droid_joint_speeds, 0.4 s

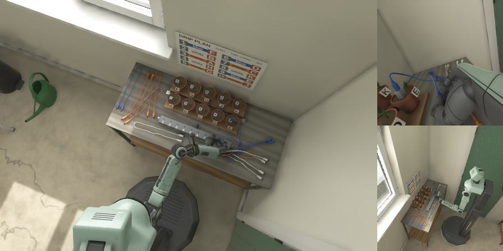R joints 3 -8 108 -58 -63 130, 569 -196 43, 81 -25 -53, -26 -96 7, 1, tips 27 41 128, 25 68 131, 8 54 76, -13 51 67. Torso joints 566. Base. Camera 231 -148 1519, 22 10 -97, 38 -92 0

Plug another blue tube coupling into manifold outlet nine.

[0.00, 0.00, 0.01, 0.00, 0.00, 0.00, 0.96, -0.001, -0.010, 0.001, -0.004, 0.009, 0.001, 0.000, 0.000, 0.000, 0.000, 0.000, 0.000, 0.000, 0.000, 0.000, 0.000]
